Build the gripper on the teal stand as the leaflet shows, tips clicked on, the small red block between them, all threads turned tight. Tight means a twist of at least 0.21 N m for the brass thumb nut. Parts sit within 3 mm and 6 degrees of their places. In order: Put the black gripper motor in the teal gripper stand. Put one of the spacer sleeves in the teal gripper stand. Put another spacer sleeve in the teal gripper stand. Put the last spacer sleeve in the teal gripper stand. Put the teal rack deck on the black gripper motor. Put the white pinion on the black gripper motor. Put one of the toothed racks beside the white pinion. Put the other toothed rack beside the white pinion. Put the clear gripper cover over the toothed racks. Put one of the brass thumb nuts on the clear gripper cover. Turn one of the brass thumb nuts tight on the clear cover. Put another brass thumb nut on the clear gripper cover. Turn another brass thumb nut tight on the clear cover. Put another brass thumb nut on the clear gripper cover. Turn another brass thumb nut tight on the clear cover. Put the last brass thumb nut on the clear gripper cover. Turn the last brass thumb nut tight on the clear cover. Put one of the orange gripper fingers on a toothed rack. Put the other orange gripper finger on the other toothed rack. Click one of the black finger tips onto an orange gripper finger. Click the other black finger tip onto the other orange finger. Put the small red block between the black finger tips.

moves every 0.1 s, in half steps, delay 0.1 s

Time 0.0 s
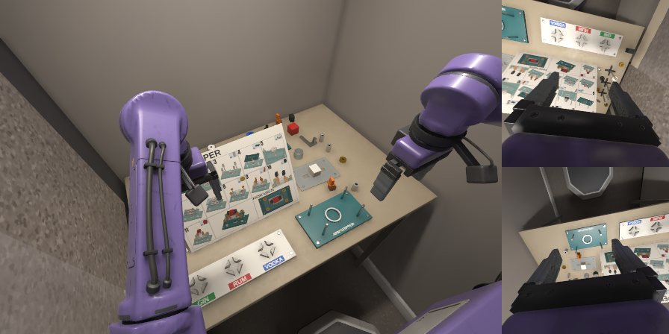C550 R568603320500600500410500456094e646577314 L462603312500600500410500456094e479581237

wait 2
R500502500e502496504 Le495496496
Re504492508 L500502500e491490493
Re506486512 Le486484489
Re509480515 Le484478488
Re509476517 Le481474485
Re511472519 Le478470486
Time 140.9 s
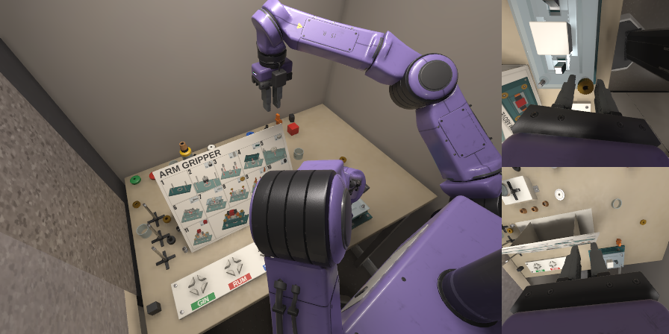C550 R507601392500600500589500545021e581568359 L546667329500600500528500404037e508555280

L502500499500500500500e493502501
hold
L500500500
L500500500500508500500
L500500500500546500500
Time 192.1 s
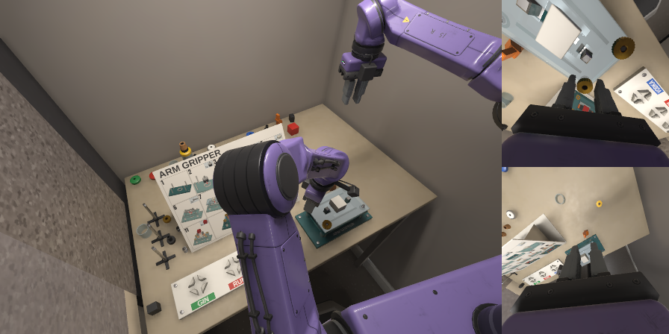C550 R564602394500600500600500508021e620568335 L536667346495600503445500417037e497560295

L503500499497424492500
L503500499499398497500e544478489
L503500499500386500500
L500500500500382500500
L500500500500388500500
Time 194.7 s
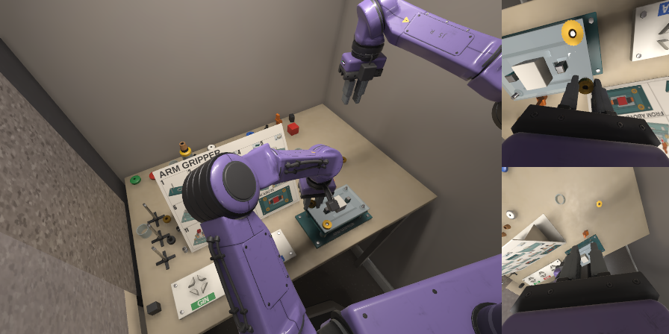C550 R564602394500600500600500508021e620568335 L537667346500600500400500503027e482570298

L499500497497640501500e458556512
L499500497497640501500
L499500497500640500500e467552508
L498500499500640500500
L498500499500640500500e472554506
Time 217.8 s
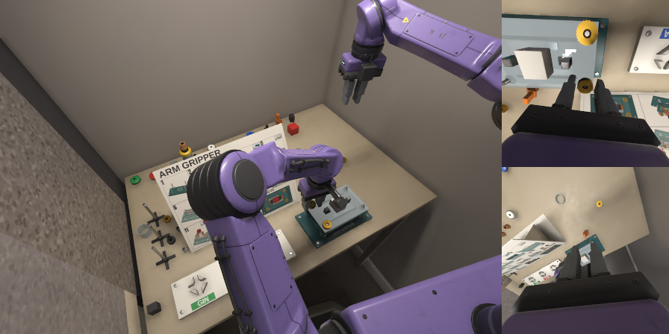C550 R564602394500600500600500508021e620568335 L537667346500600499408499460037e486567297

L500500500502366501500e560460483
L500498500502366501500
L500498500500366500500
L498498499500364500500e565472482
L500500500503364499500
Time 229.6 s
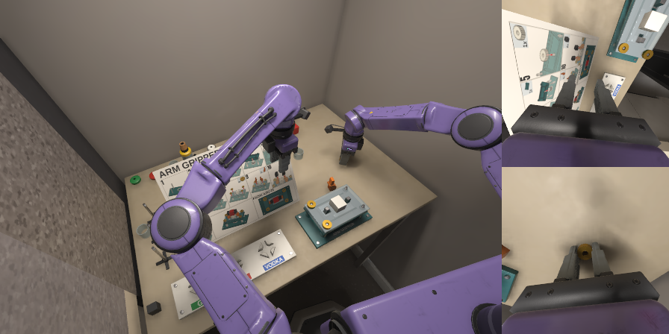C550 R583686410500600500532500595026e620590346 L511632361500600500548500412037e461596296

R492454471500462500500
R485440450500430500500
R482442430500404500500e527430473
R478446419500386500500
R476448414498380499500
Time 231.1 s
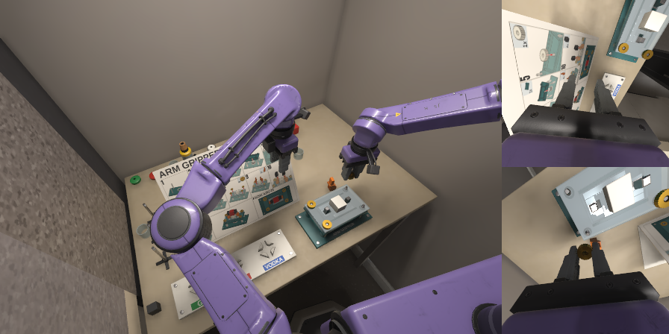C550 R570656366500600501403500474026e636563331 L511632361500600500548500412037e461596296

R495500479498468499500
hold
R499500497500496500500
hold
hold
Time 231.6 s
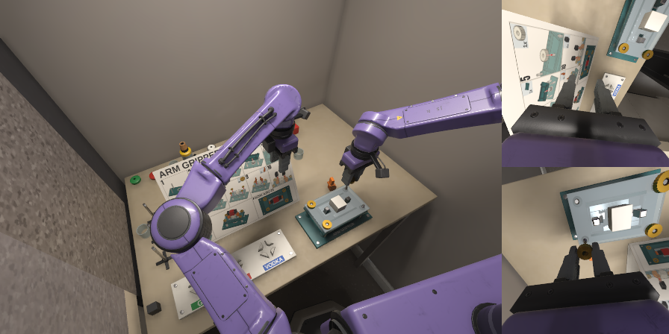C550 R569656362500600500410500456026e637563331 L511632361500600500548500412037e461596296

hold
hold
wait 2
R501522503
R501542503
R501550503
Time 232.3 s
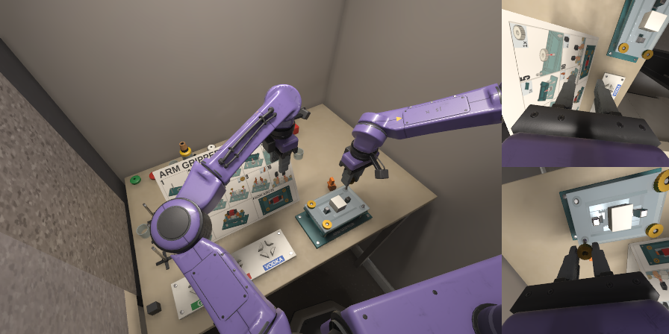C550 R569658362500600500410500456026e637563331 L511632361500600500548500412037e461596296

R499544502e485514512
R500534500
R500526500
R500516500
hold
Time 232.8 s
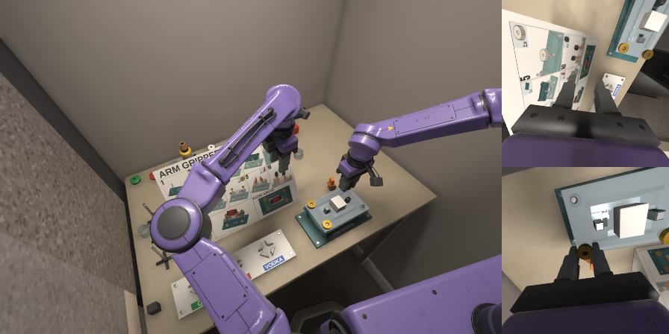C550 R569666363500600500410500456026e635566334 L511632361500600500548500412037e461596296

hold
hold
R500504500500546500500
R500504500500592500500e488488492
R503504499500626500500
R503504499500638500500e479480485
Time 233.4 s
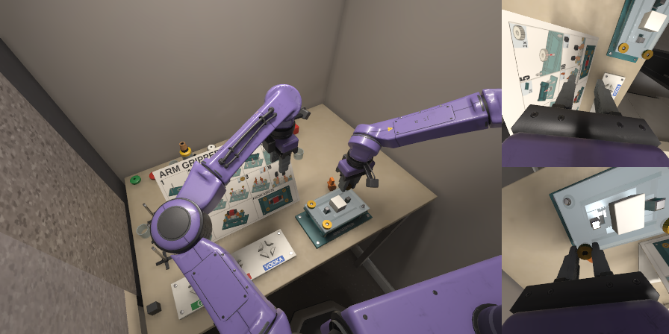C550 R569666363500600500403500476026e634566334 L511632361500600500548500412037e461596296

R501504498500642500500
R501502498500642500500e473478482
R501502498500642500500
R501502498500642500500e469476477
R501502498500642500500
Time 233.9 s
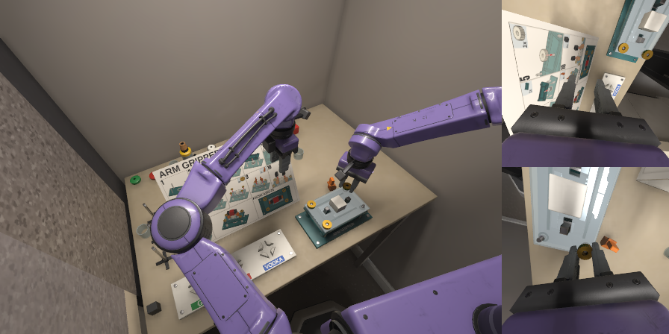C550 R569666363500600500429500570026e629562331 L511632361499600500548500412037e461596296

R499502497502642501500e462476474
R499502497500640500500
R498502499500640500500e455478470
R498502499500640500500e462484474
R498502499501642498500e476490486
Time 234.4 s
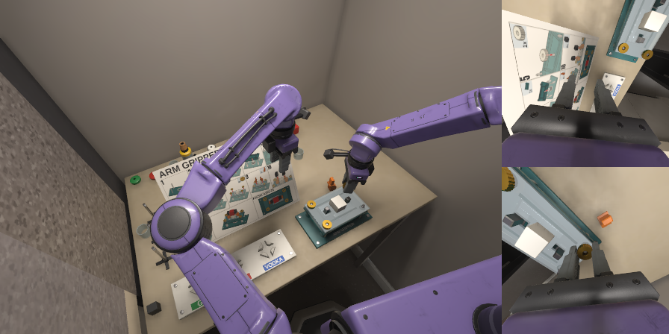C550 R570666362500600500525500597026e622557325 L511632361499600500548500412037e461596296

R498502499500642500500e488496494
R498502499500634500500e492498498
R498502499500594500500
R500502500500550500500
hold
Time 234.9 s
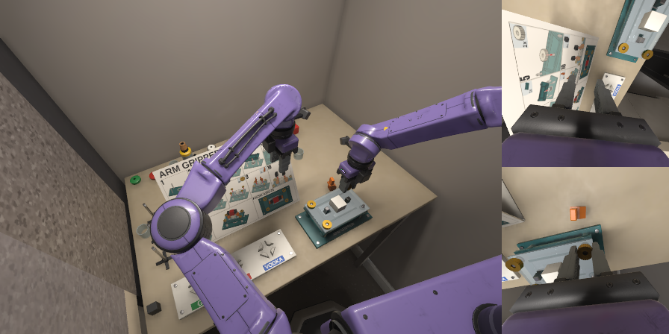C550 R569666362500600500594500535026e618555323 L511632361500600500548500412037e461596296

hold
hold
hold
R500502500500498500511
hold
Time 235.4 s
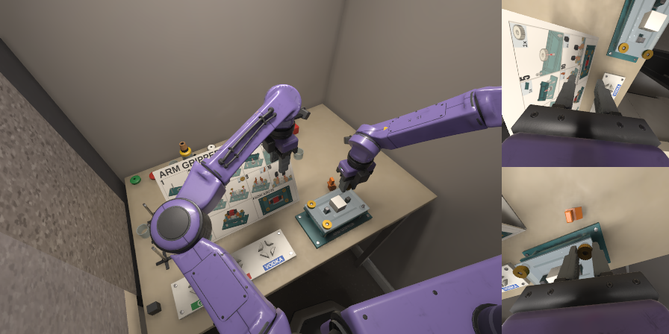C550 R569666362500600500596500527026e618555323 L511632361500600500548500412037e461596296

hold
hold
R500500500500476500500
R500500500500436500500
R500500500500398500500
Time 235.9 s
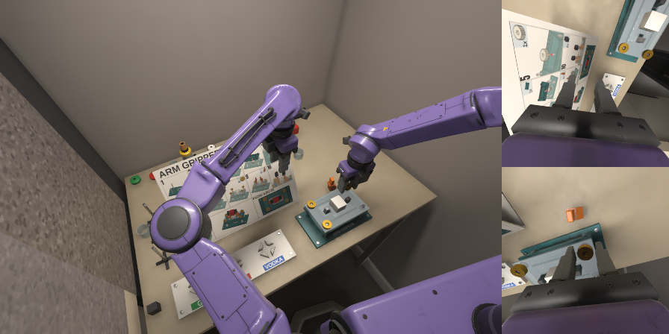C550 R569667362500600500594500534037e618555323 L511632361500600500548500412037e461596296

R500500500500378500500e537520525
R500500500500372500500
R500500500500370500500
R500498500500368500500e530520520
R500500500500368500500
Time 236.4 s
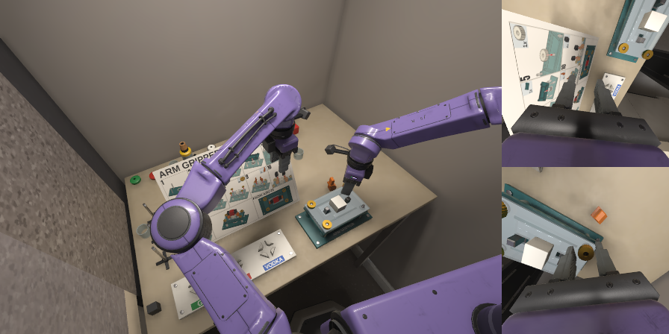C550 R569667362500600500532500595037e626560329 L511632361500600500548500412037e461596296

R500500500500368500500
R500500500500370500500e522520518
R500500500500370500500
R500500500500370500500
R500500500500368500500e518518514
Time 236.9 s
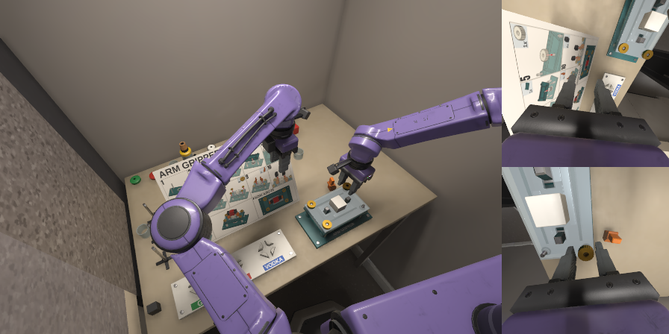C550 R569667362500600500440500580037e632564332 L511632361500600500548500412037e461596296

R500500500500368500500
R500500500500368500500
R500500500501368498500
R500500500501368498500e512514508
R500500500501370498500
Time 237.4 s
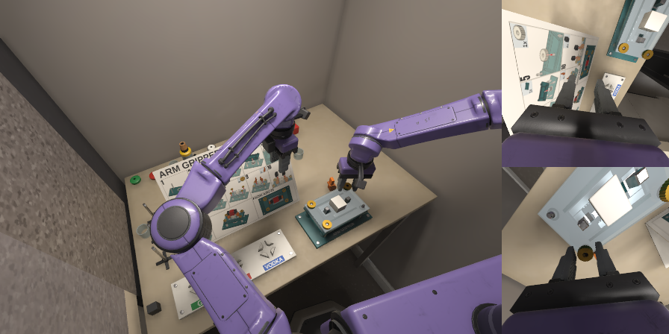C550 R569667362500600500400500496037e636568335 L511632361500600500548500412037e461596296

R500500500500392500500
R500502500498434499500
hold
R499500502500492500500
R499500502
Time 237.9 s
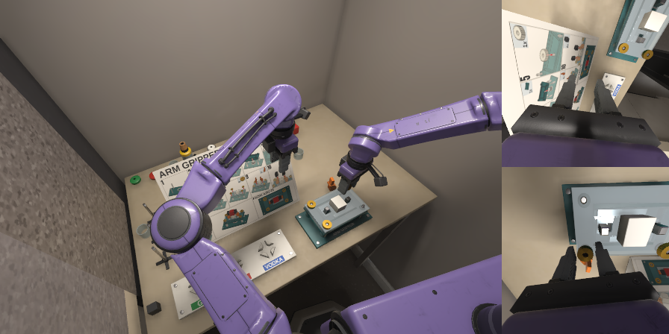C550 R569667362500600500419500442037e637570337 L511632361500600500548500412037e461596296

hold
R500500500500500500463
hold
hold
hold
R500500500500524500500
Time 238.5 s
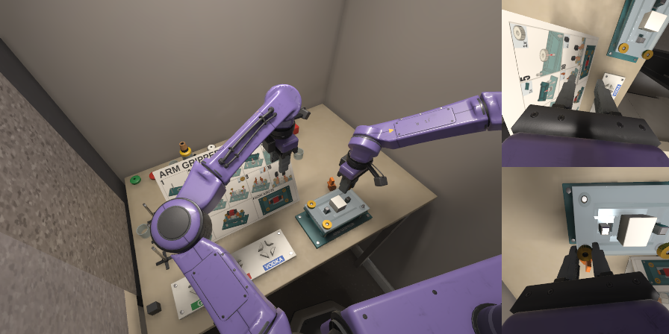C550 R569667363500600500419500441026e637570337 L511632361500600500548500412037e461596296

R500500500500566500500e492490494
R500500500500606500500
R500500500500626500500
R500500500500632500500e485482490
R500500500500634500500
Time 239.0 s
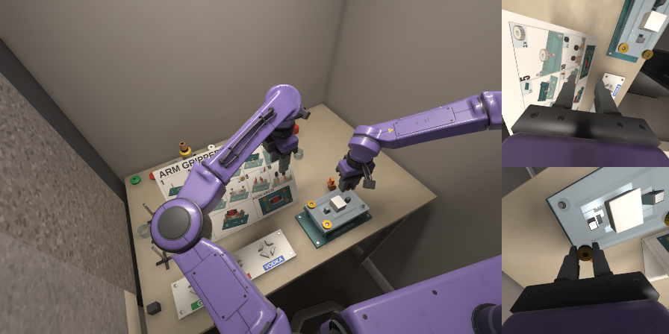C550 R569667363500600500401500487026e636569336 L511632361500600500548500412037e461596296

R500500500500636500500
R500500500500636500500e482482487
R500500500500636500500
R500500500500636500500
R500500500500636500500e475478483
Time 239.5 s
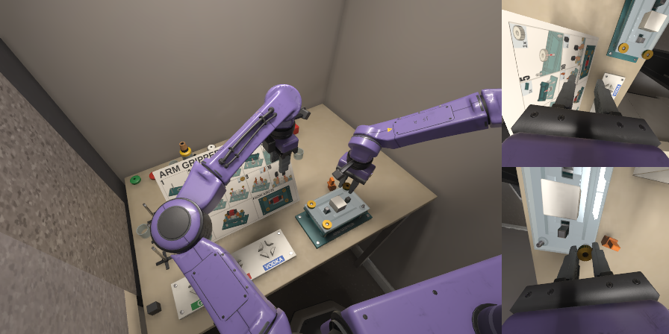C550 R569667362500600500435500576026e632565333 L511632361500600500548500412037e461596296

R500500500500636500500
R500500500500634500500
R500500500501636498500e468478479
R500500500501636498500
R500498500500636500500e462476474
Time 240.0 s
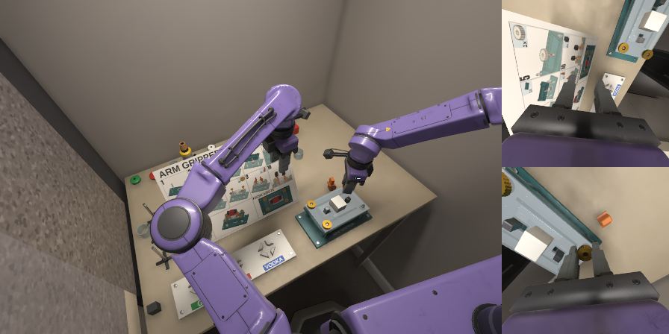C550 R569667362500600500529500596026e627561330 L511632361500600500548500412037e461596296

R500498500500634500500
R500498500500634500500
R499498502500636500500
R499498502501636498500e477490484
R499498502501612498500e492498494
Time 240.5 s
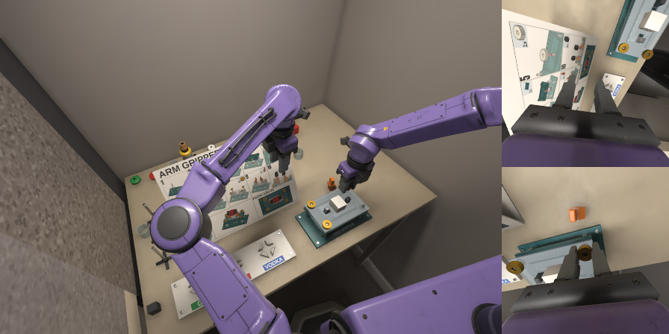C550 R569667362500600500596500528026e620556325 L511632361500600500548500412037e461596296

R499498502500568500500
R500498500500530500500
hold
hold
hold
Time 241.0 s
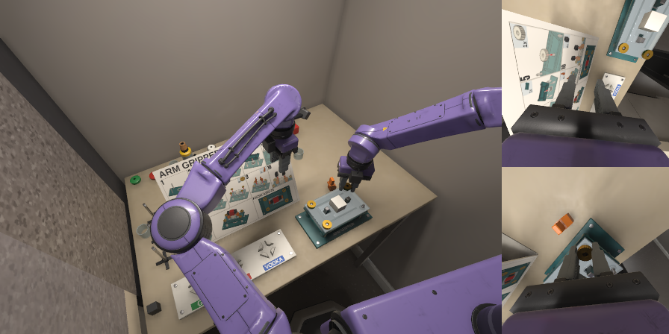C550 R569667362500600500598500478026e619556324 L511632361500600500548500412037e461596296

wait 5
R499496502500500500511
hold
R500498500
hold
R501500498500476500500
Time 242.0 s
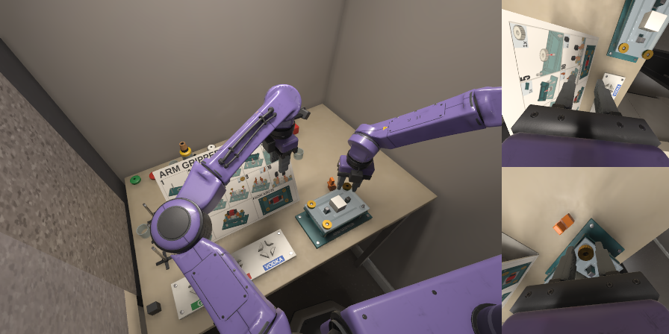C550 R569667363500600500598500478037e619556324 L511632361500600500548500412037e461596296

R501500498500434500500
R500500500500394500500
R502500501500374500500e535518524
R502500501500366500500
R500500500500364500500
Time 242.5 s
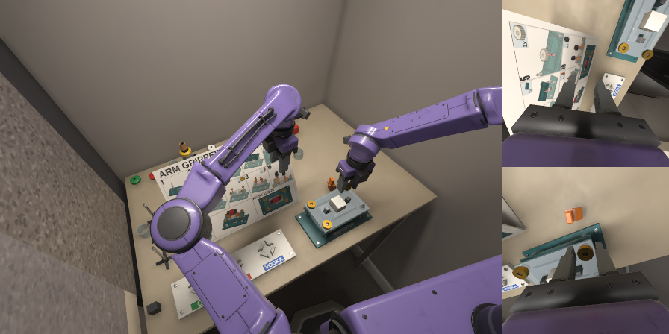C550 R569667363500600500593500537037e624559327 L511632361500600500548500412037e461596296

R498500499500364500500e529520522
R500500500500364500500
R500500500500364500500
R500500500500364500500e525520517
R500500500500364500500
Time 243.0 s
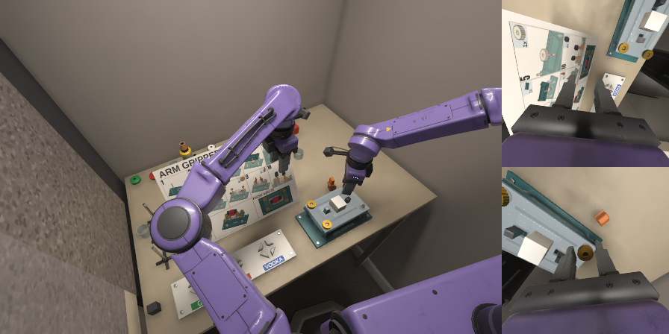C550 R569667362500600500519500598037e630563332 L511632361500600500548500412037e461596296

R500500500500364500500
R500500500500364500500e519518512
R500500500500364500500
R500500500500364500500
R500500500500364500500e513514509
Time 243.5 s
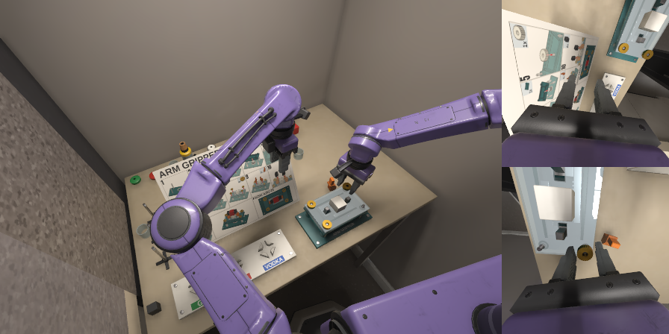C550 R569667363500600500427500569037e635567335 L511632361500600500548500412037e461596296

R500500500500364500500
R500500500500364500500
R501500498498364499500
R501500498499364497500e506512505
R500500500501388498500
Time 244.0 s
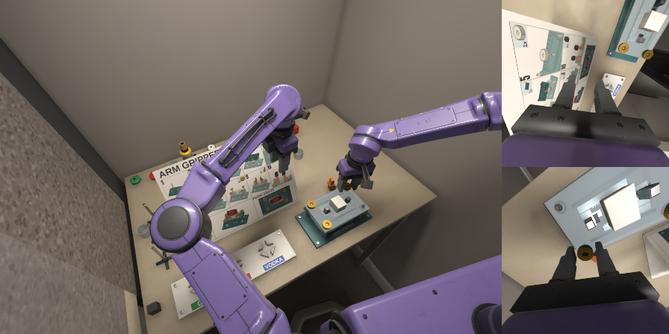C550 R569667362500600500403500475037e638571337 L511632361500600500548500412037e461596296

R500500500500432500500
R500500500500470500500
hold
R500500500500498500463
hold
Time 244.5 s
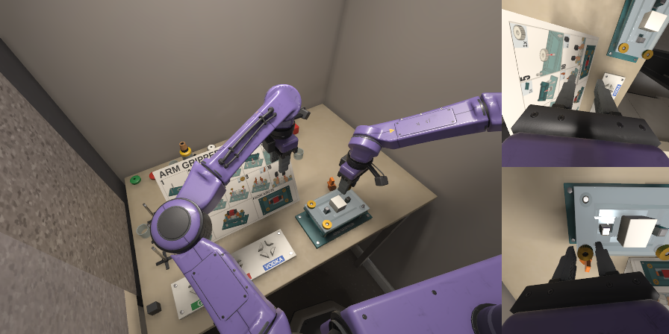C550 R569667362500600500421500439036e639572337 L511632361500600500548500412037e461596296

hold
hold
R500500500500524500500
R500500500500568500500
R500500500500608500500e492488494
R500500500500630500500
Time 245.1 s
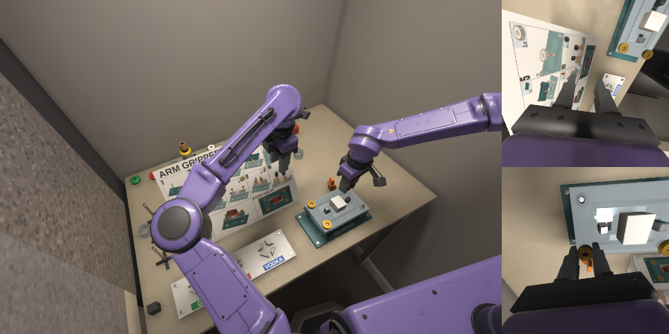C550 R569667362500600500413500451027e638572337 L511632361500600500548500412037e461596296

R500500500500636500500
R500500500500638500500e487484491
R500498500500638500500
R500498500500638500500
R500498500500638500500e484482487
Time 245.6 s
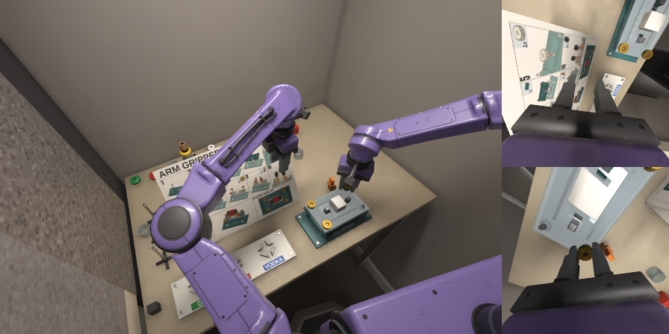C550 R569667362500600500411500545027e636569336 L511632361500600500548500412037e461596296

R500498500502638501500
R500498500502638501500
R500498500500638500500
R500498500500638500500e477478484
R500498500500638500500
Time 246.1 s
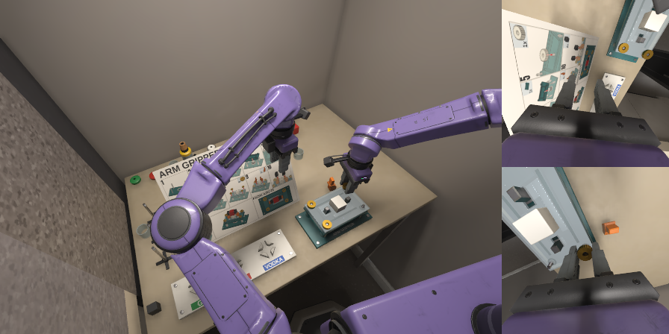C550 R569667362500600500491500600027e633565333 L511632361500600500548500412037e461596296

R500498500501638498500
R500498500501638498500e468476479
R500498500500638500500
R500498500500638500500
R500498500501638498500e460476473
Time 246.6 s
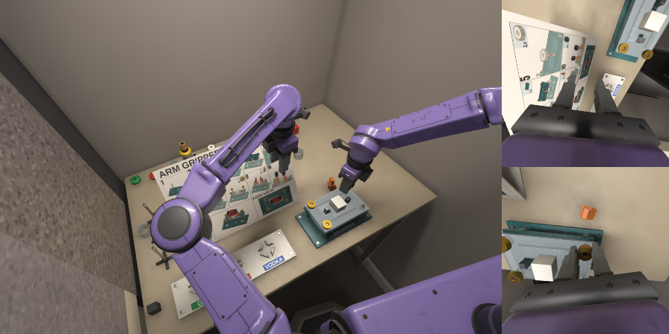C550 R569667362500600500580500560027e627560329 L511632361499600500548500412037e461596296

R500498500500638500500
R500498500500638500500
R500498500501638498500e471486478
R500498500500638500500e484492487
R500498500500638500500e494498495
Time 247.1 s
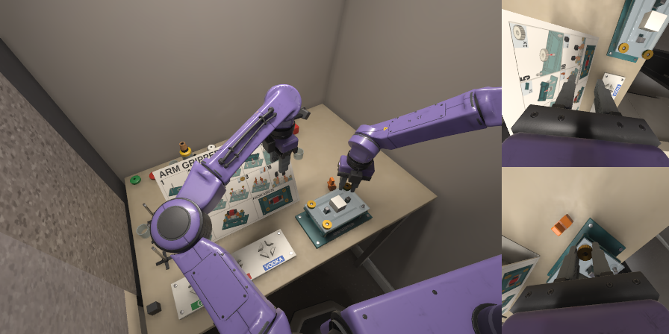C550 R569667362500600500593500463027e619556324 L511632361500600500548500412037e461596296

R500498500500614500500
R500498500500572500500e498500499
hold
hold
hold
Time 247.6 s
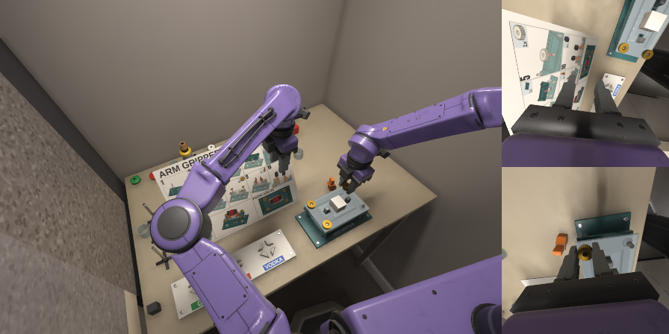C550 R569667362500600500546500411027e618556323 L511632361500600500548500412037e461596296

hold
R500498500500500500510
hold
hold
hold
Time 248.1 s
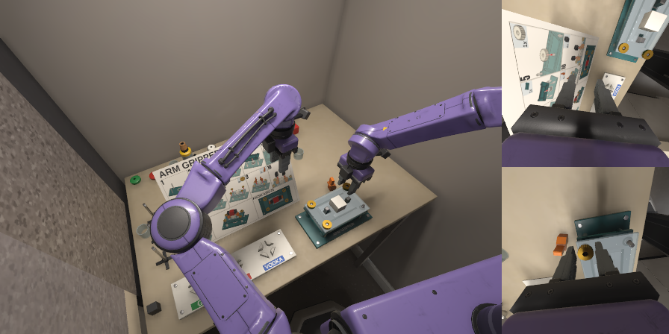C550 R569667362500600500546500411037e618556324 L511632361500600500548500412037e461596296

R500500500500492500500
R500500500500454500500
R500500500500410500500
R502500501500378500500
R502500501500366500500e537520525
R502500501500362500500
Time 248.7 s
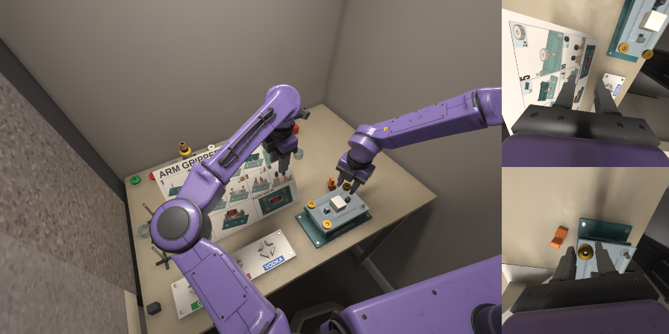C550 R569667362500600500578500437037e623558326 L511632361500600500548500412037e461596296

R500500500500360500500
R498500499500360500500
R500500500500360500500e525520517
R500500500500360500500
R500498500500360500500
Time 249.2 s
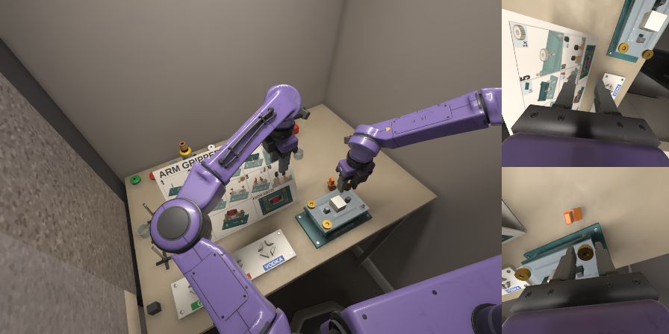C550 R569667363500600500594500534037e630563331 L511632361500600500548500412037e461596296

R500500500500360500500
R500498500500362500500e521516513
R500500500500362500500
R500500500500360500500
R501500498500360500500
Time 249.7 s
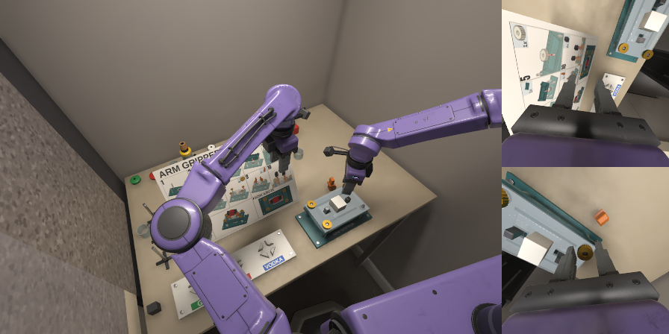C550 R569667363500600500520500598037e634567334 L511632361500600500548500412037e461596296

R501500498500360500500e513514509
R500500500500360500500
R500500500500360500500
R500500500500360500500
R500500500500360500500e506510505
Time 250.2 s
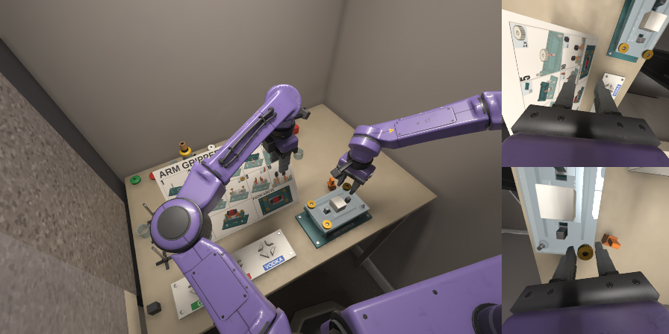C550 R569667362500600500426500567037e638570337 L511632361500600500548500412037e461596296

R500500500498360499500
R500500500500368500500
R500500500500406500500
R500500500500450500500
hold
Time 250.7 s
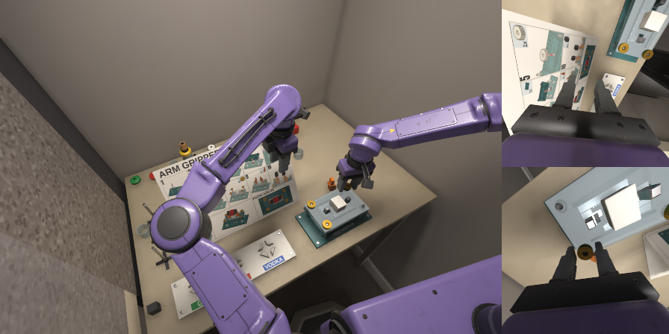C550 R569667363500600500402500478037e639573338 L511632361500600500548500412037e461596296

R500500500501496498463
hold
hold
hold
R500500500500508500500
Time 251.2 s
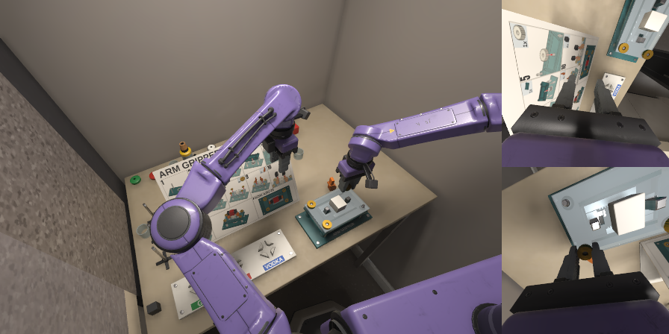C550 R569667363500600500405500470026e639573338 L511632361500600500548500412037e461596296

R500500500500546500500
R500500500500588500500
R500500500500620500500e492488494
R500500500500634500500
R500500500500638500500
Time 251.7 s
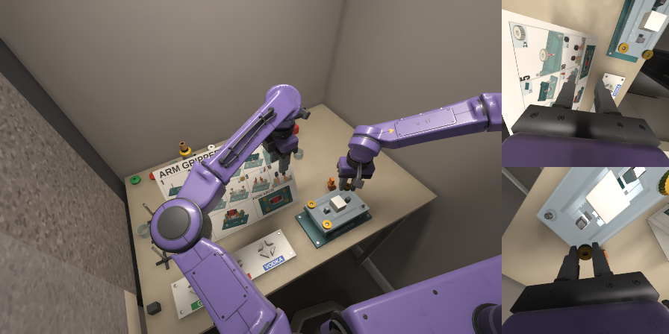C550 R569667363500600500402500520026e639572338 L511632361500600500548500412037e461596296

R500500500500638500500e489484490
R500498500500638500500
R498498499502638501500
R498498499502638501500
R498498499502638501500e485482490
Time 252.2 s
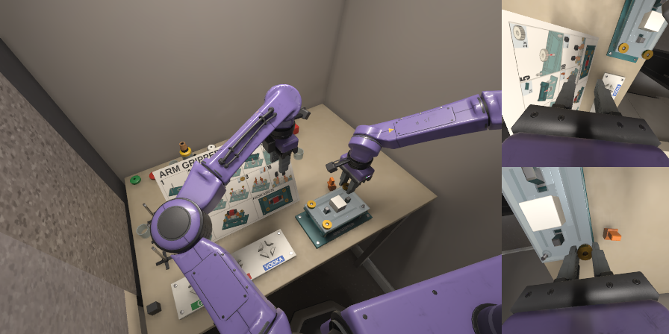C550 R569667362500600500466500594026e636569336 L511632361500600500548500412037e461596296

R498498499500638500500
R500498500500638500500
R499498502500638500500e480480486 L498500499
R499498502500638500500
R499498502500638500500
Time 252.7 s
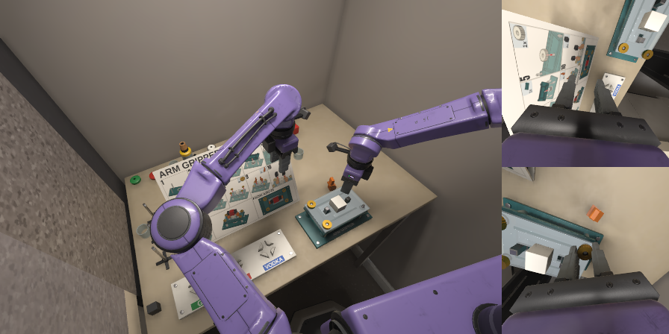C550 R569667362500600500562500579026e633566334 L511632361500600500548500412037e461596296

R499498502501638498500
R499498502501638498500e471476478
R499498502501638498500
R499498502501638498500
R499498502501638498500e463476475
